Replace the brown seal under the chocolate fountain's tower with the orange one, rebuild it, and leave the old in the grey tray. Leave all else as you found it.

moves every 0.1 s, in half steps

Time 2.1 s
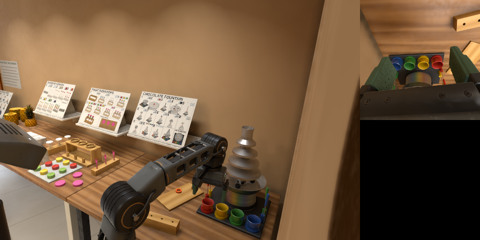C516 R531620421500600499408500539094e469591367

hold
R500498500
R500492500e500492500
R500484500e500482500
R500476500e500474500
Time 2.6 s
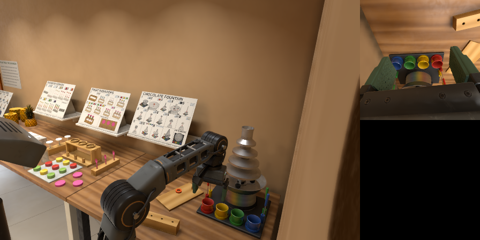C516 R531619421500600499408500539094e469589367

R500468500e500466500
R500460500e500460500
R500454500e500458500
R500448500e501458503
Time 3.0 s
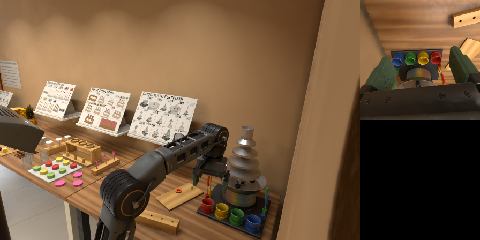C516 R531610421500600500408500539094e469582367

R500450500e502458501
R500454500e502458501
R500456500e500458500
R500458500e500458500
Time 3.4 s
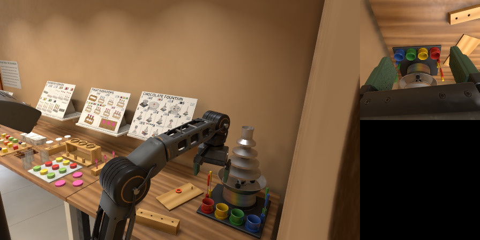C516 R531600421500600499408500539094e470573367

R500458500e500458500
R500460500e500458500
R500458500e500458500
R500458500e500458500
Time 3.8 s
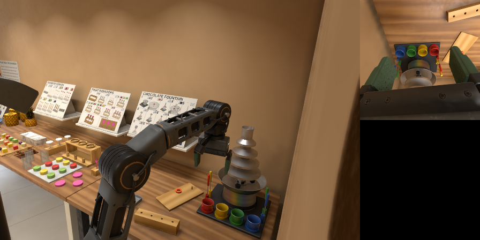C516 R531592421500600499408500539094e470564367

R500460500e500458500
R500460500e500458500
R500458500e500458500
R500458500e500458500
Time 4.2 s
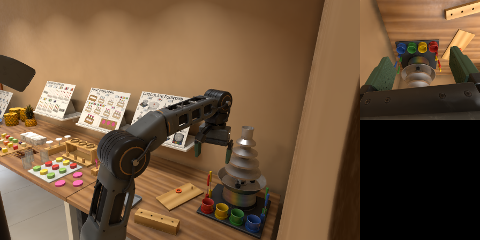C516 R531582421500600500408500539094e470555367

R500458500e500458500
R500458500e500458500
R500456500e500458500
R500458500e500458500
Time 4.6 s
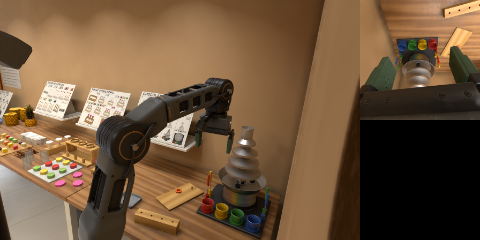C516 R531573421500600500408500539094e470546367

R502460501e500458500
R502458501e500458500
R500456500e500458500
R500458500e500458500
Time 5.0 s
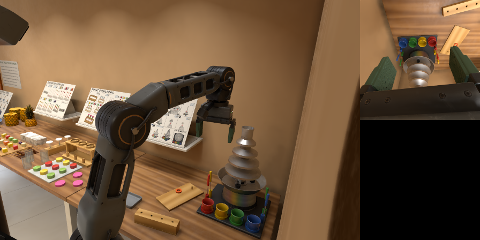C516 R531564421500600500408500539094e470537367

R500460500e498458499
R500460500e500458500
R500458500e500458500
R500458500e500458500
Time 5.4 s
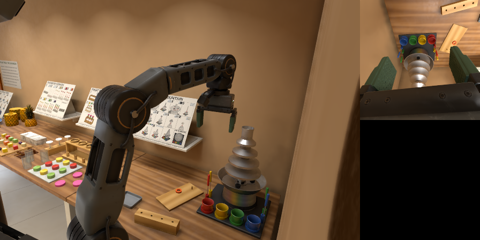C516 R531555421500600500408500539094e470528367

R500458500e500458500
R500460500e500458500
R500462500e498458499
R500468500e497458497
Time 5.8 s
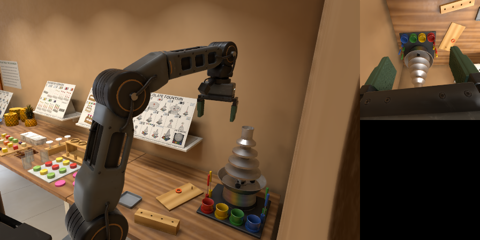C516 R531546421500600500408500539094e470519367

R500476500e497464497
R500484500e498478499
R500492500
hold
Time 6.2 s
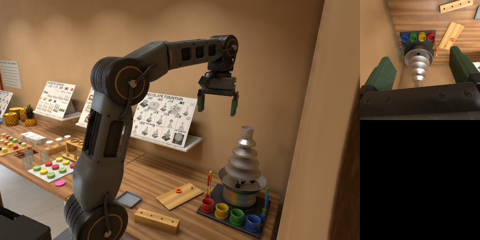C516 R531543421500600500408500539094e469513367

hold
hold
R493492489497486497500
R489486477496470494500
R482482466492458493500
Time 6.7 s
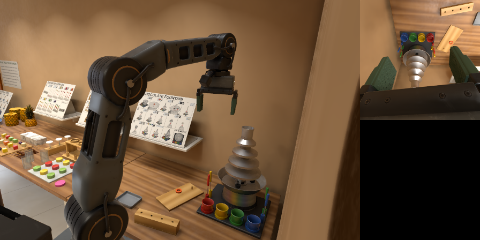C516 R530542419501600498405502532094e467513365

R480480459491450490500
R478476459491446490500
R476474458489444490500
R478476459489444490500
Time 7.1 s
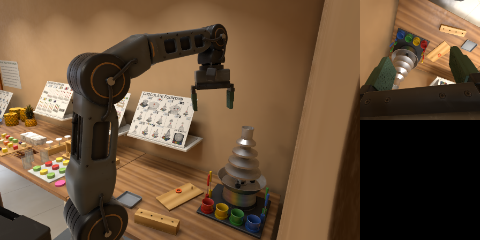C516 R525537410511599494401510490094e460512359

R480478461489446490500
R480476459489446490500
R480476461489446490500
R481480468490456492500
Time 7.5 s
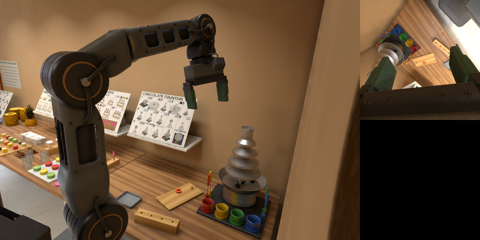C516 R521532401521597492414515450094e451512351

R487486476493466495500
R494492487497482497500
hold
hold
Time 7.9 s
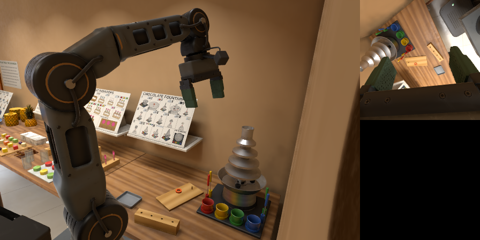C516 R519530398525597493424515437094e448512348

hold
hold
B501500500
B508500501
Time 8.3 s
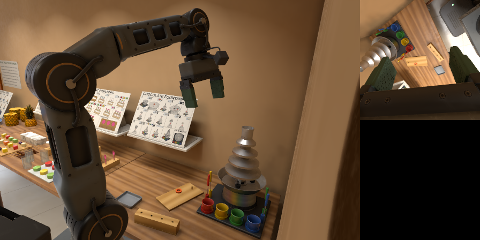C516 R519530398525597493424515437094e448512348

B521500502
B536500502
B548500503
B556500504
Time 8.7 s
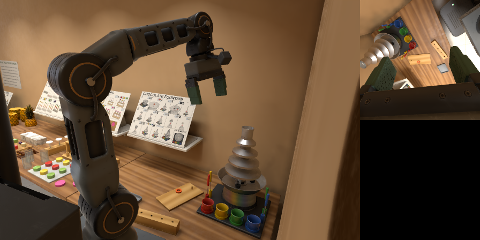C516 R523530408525597493424516437094e453512361

B559500505
B557500505
B551500504
B542500504
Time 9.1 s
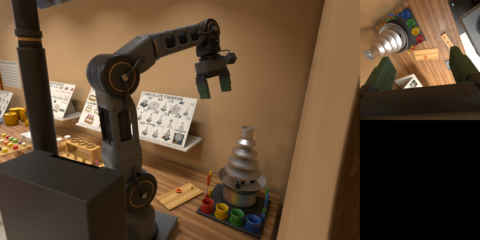C516 R532530434525597493425515436094e462512383

B529500502
B514500501
B511500494
B521500484
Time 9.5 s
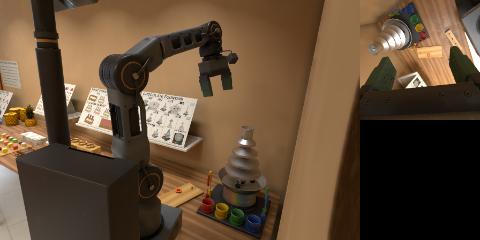C516 R535530442525597494425515436094e466512391

B535499474
B539499472
R502500501 B531499478
B515500490
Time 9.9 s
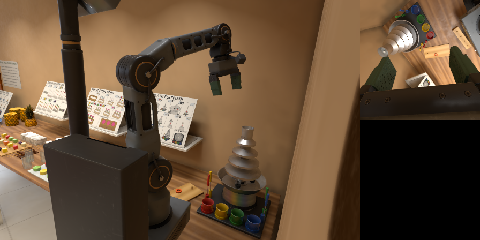C516 R546530451525597491420515442094e472512405

hold
hold
R511510512496494494484 B500500499
R526524530490486486500
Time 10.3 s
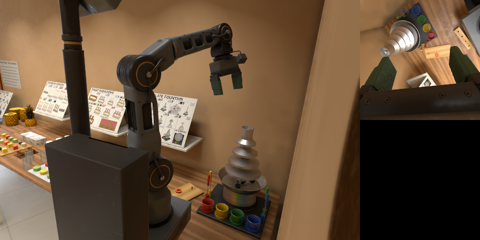C516 R547531452526596491421516441094e473512406

R538536543483480475500
R547546554480474468500
R554552565476468464500
R556554570475464462500
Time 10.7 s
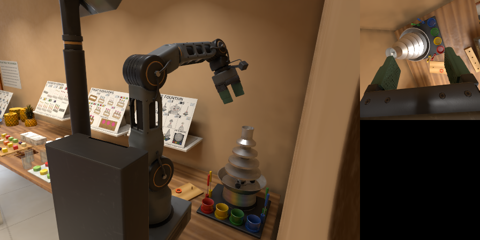C516 R556540462548586484437521425078e477512408

R556554570475464462500
R554552570475464462500
R554554570475464462500
R554554571477462462500
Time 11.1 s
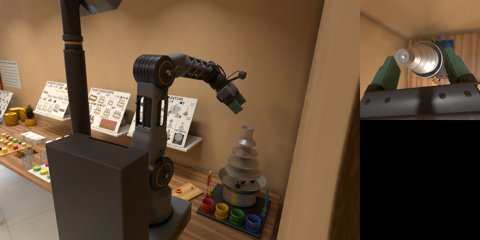C516 R568551477573567486465519408078e483512416

R552554569476460464500
R551552566476460464500
R549554559478462467500
R542554550478466471500
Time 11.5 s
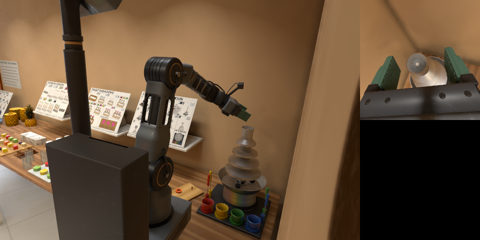C516 R579563491590544499496507400078e489513425

R530550529485476482500
R519540511
R510522501
hold
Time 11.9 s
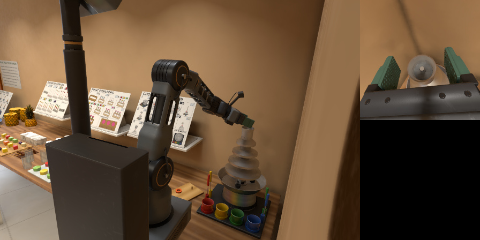C516 R583571495592538506507500400078e493515430

hold
hold
R504512499
R510528501
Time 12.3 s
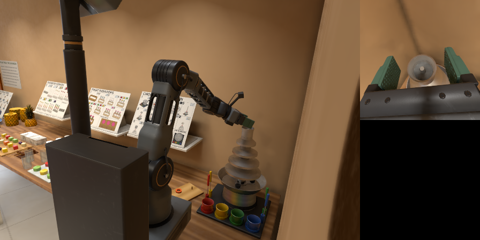C516 R584572495592538506507500400078e494515431

R513538505
R513540505
R512536502
R510530501
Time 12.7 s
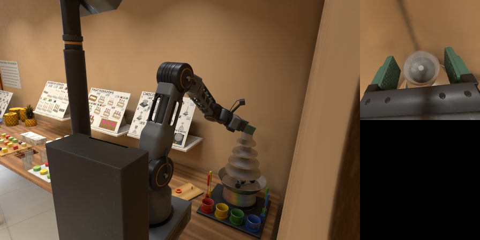C516 R586580496592538506507500400078e497517435

R506518500
hold
hold
R498498499500500500472
hold
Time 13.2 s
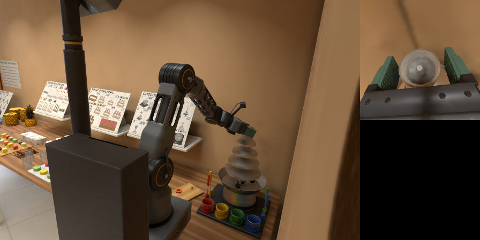C516 R587582496592538506507500400078e498518436

hold
hold
hold
hold
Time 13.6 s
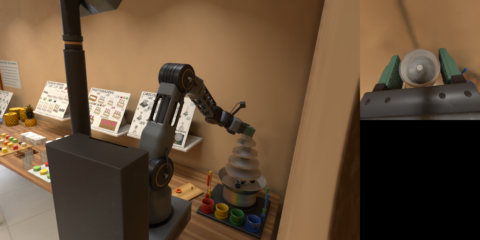C516 R587582496592538506507500400058e498518436

hold
hold
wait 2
R500478500500500500490
R500456500
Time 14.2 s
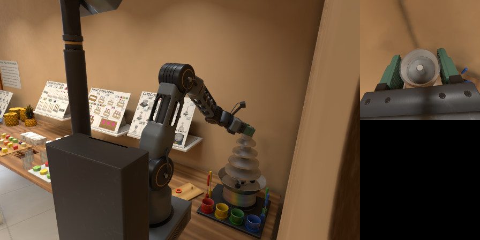C516 R587581496592538506507500400057e498517436

R497440503501498498500
R495444509501494498500
R485464526501484498500
R472490545501474498500
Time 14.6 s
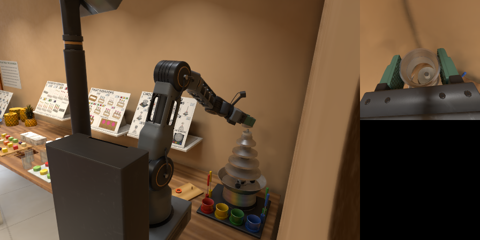C516 R585570499592537512512501401057e494515431

R460520567501464498500
R448544582500458500500
R444570582499458502500
R444588576499460502500
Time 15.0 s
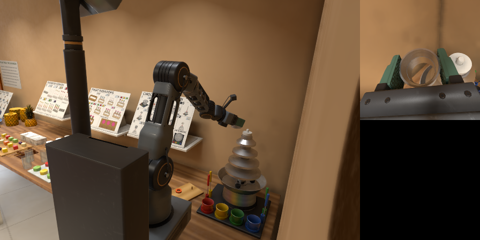C516 R575578514586536537539500408057e494516435

R444598565497462501500
R441604554497466501500
R438610538499470502500
R436610525499472502500
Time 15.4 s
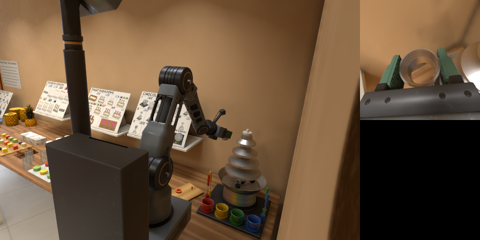C516 R563600526574538556560499420057e498521445

R435610511499478502500
R432608502499484502500
R427604492497488501500
R426600487498492499500
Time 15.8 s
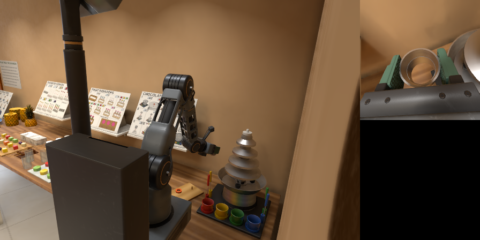C516 R548623527566539565570499429057e500529457

R422598486
R417594490498496499500
R408580504498496499500
R403566524500496500500
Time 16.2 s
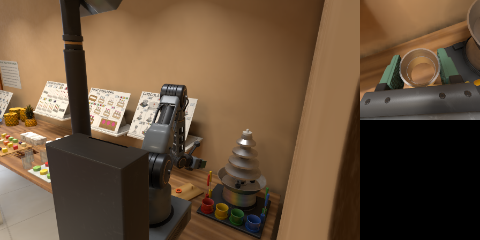C516 R530642525564539566573498431057e494541471

R399550548500494500500
R398536562502492501500
R399526571502490501500
R400522575502488501500
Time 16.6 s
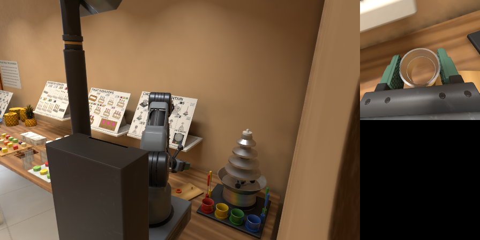C516 R509651537560538570576499435057e479550480

R399520577499486502500
R398522575499486502500
R399526573502484501500
R402532570502484501500
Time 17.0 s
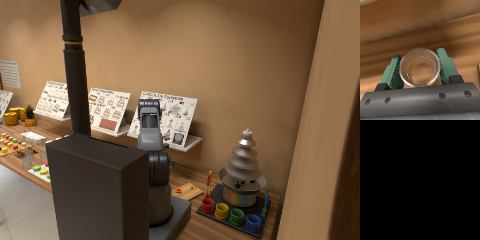C516 R487656553553538576582499443057e467559483

R410536564502486501500
R419538557502488501500
R442542539500492500500
R467546522500496500500
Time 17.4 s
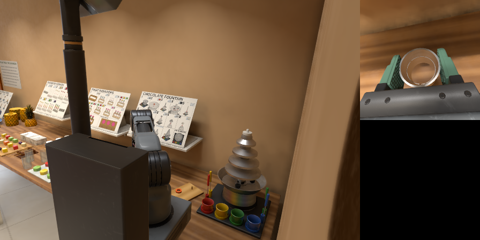C516 R471663564547537580586500449057e459572485

R488548511
R497546503500498500500
R500528500
hold
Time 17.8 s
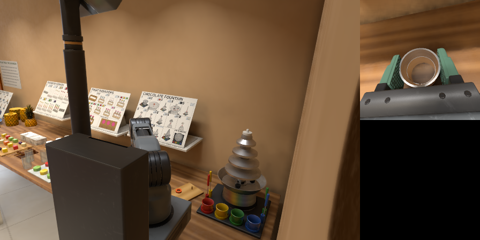C516 R468673566546537581587500450057e457581486

hold
R503500499
R502504501
R502508501
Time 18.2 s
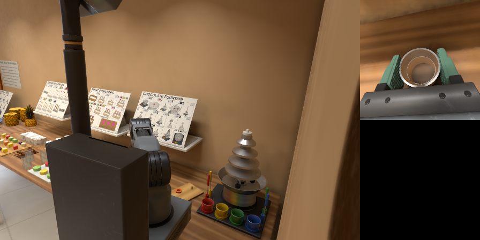C516 R468674566546537581587500450057e458581487

R500510500
R500510500
R500500500
hold
